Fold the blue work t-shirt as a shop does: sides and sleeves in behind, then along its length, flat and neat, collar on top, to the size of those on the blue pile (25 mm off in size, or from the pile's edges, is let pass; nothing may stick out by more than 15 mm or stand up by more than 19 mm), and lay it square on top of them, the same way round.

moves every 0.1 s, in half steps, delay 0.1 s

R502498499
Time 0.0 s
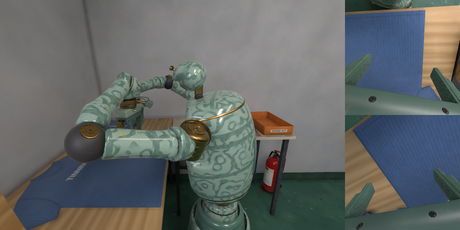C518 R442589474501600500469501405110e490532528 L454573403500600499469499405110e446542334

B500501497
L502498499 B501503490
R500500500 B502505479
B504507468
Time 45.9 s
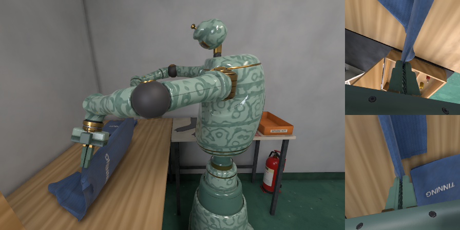C518 R421585529476597500403476503004e497515562 L416585373477591467597523497004e484521345

R476498514502502499500 L463500511 B485499505
R478498513502502499500 L468498511501502502500 B486499505
R480498514 L470498512 B487499505
R481498512500502500500 L470498512500502500500 B487500504
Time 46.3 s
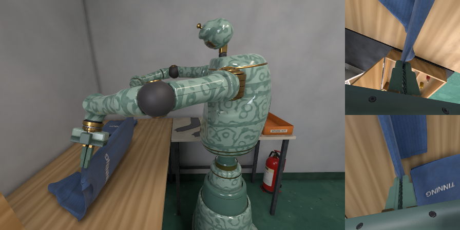C518 R420585529476597501403476502004e499517556 L416585373477591467597524498004e487521348

R481498512 L472498511 B488500504
R483498511501502502500 L476498510498502501500 B489500504
R485498510 L479500506 B490499504
R487500509500502500500 L479500508500502500500 B491499503
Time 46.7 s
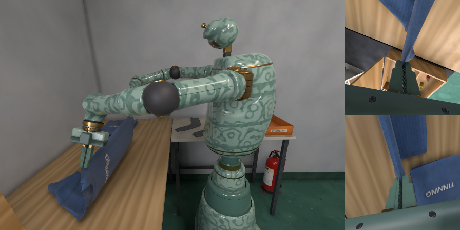C518 R420585529476597501403476502004e501518551 L416585372477591466597524498004e490521352

R488498508 L482498509 B492499503
R490498507 L485498505 B493500502
R492498506 L487498504 B494500502
R494498505 L490498503 B495500502
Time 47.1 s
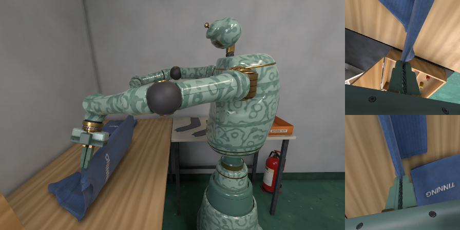C518 R421585529476597501403476502004e503519548 L416585373477591467597524498004e492522354

R496498504 L492498502498502501500 B496500501
R497498504500502500500
L498498501 B499500500
hold
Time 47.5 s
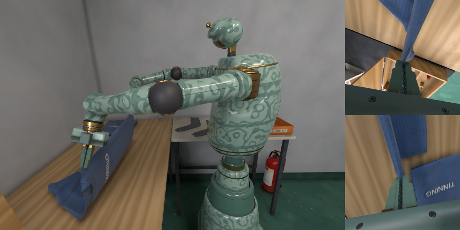C518 R421585529476597501403476503004e504519546 L416585372476591466597524497004e493522356

R501500502
hold
hold
hold
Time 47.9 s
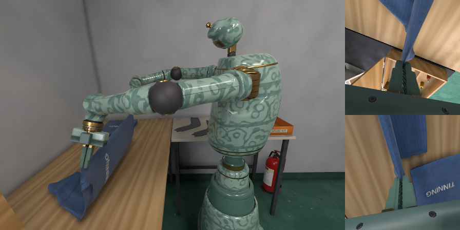C518 R421585529476597501403476503004e504519546 L416585372476591466597524497004e493522356

hold
hold
hold
hold
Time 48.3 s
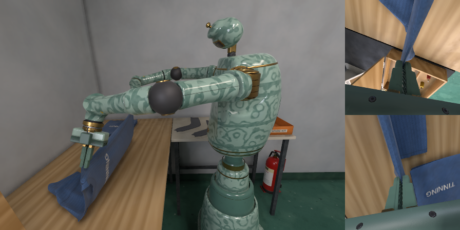C518 R421585529476597501403476503004e504519546 L416585372476591466597524497004e493522356

hold
hold
R507502501 L507502501
R515508499 L515508499
R527514500 L526516498
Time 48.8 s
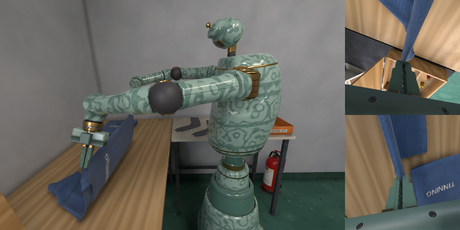C518 R421585529476597501403476503004e504519546 L416585373476591466597524497004e493522356

R535520498 L533522499
R545528500499500498500 L542528499499500498500
R551536499500500496500 L549534500
R554540500 L554540500501500497500
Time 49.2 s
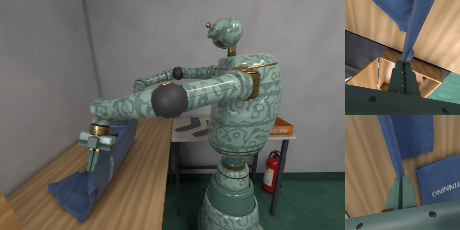C518 R427590529476597501403476503004e507520553 L423589372477591466597524497004e496524351

R554540500 L553540498501500497500
R551540499499500498500 L550540498
R551540499 L549540500499500498500
R549542500501500497500 L548542498
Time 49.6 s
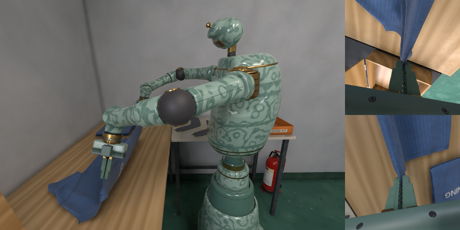C518 R438598529477597501403477503004e512522561 L433598372478592466597523497004e500527345

R549544500 L548542498501500497500
R548544498 L548544498
R547544499 L547544499
R547546499 L546546498498500501500
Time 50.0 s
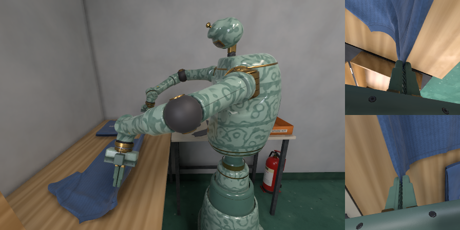C518 R448607529478598501402478503004e516525566 L443607372479592467598521497004e504530342

R545546500500500500500 L544546498
R544548498 L544546498499500503500
R542548499499500503500 L544548498
R544550498 L544548498501500502500
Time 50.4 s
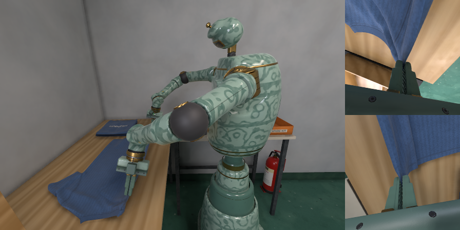C518 R457617529478597501403478503004e519529569 L453617372478591466597522497004e507534339

R542550499501500502500 L543548497501500502500
R543548501501500502500 L541548498499500503500
R542546499499500503500 L542548499499500503500
R538542499499500503500 L538540499
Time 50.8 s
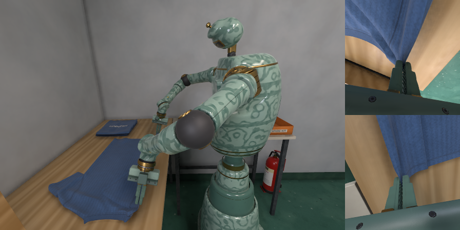C518 R466627528476597501403476503004e523535571 L461627371476591466597524497004e510539338

R531536500501500502500 L532534497501500502500e504510500
R522524500 L524524499e496500504
R515516499 L515516499e493494504
R509508500 Le495496503
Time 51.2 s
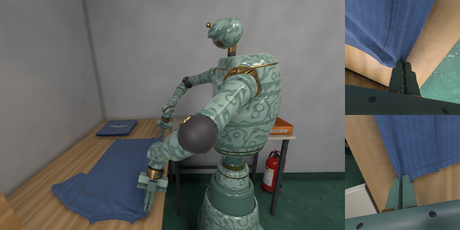C518 R473635528475597501403474503004e525539573 L468635371475591467597525497004e511541338

R504502500500500500500
hold
L502500499
hold
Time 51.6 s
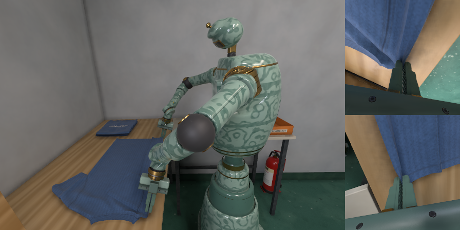C518 R474636528474597501403474503004e526540573 L469636371475591467597525497004e510540338

hold
R504498500500500500531 L504498500500500500531
R507496501501500497500 L507496501499500498500
R509494500500500496500 L507496501500500496500
R506494499499500494500 L507494501499500494500
R507494501499500494500 L506494499499500494500
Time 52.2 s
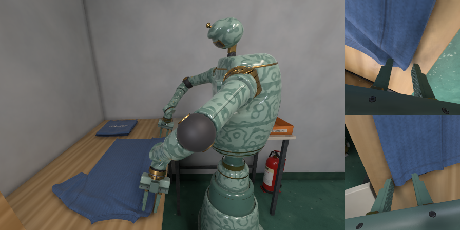C518 R475635528476597501403476503035e526539573 L470635371476591467597524497035e511540338

R507494501500500496500 L507494501500500496500
R506490499500500496500 L507490501501500493500
R504484498499500494504 L503484501504500489504
R502474499500500491500 L501474502506500481500
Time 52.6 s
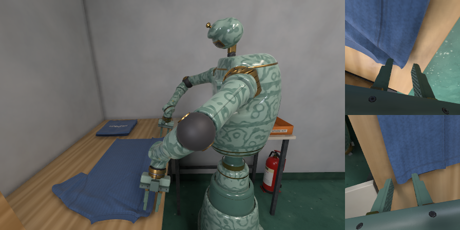C518 R476634528480598501402480503035e526538573 L471634371480592467598520497035e510539338

R502464499500500487504 L502466504508500476504
R500458500500500487500 L501458506513500476500
R497456499500500487505 L497456508514502479504
R490454498500500487500 L488454512517502489500
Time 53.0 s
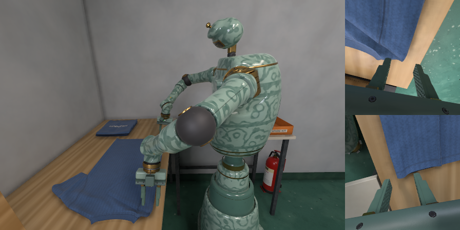C518 R476627528487599500401487503042e524534573 L471627372494596472600505497043e510535336

R479454497498500487504 L478454515518500496504
R470456497499500489500 L470458517520500499500
R468462498500500491500 L469462520518500500500
R471470496501500493500 L472470516513500500500
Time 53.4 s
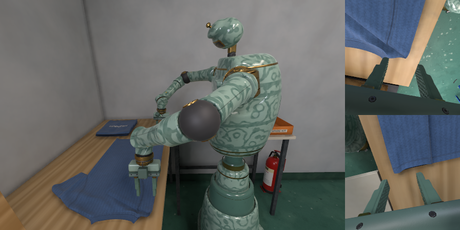C518 R472618528496600500400496503051e521529571 L467618375500599484600500497051e512531334

R479478497500500496500 L479480512509500500500
L490490507
R498496501
hold
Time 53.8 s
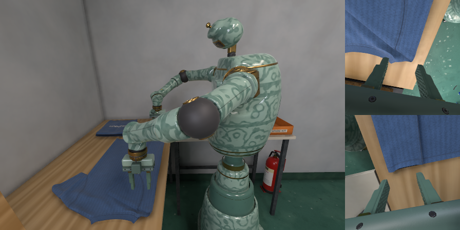C518 R467614527500600500400500503051e518526568 L463614377500600492600500497051e512530335

hold
hold
hold
L500500500
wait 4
L502500499 B502500499
B505501499
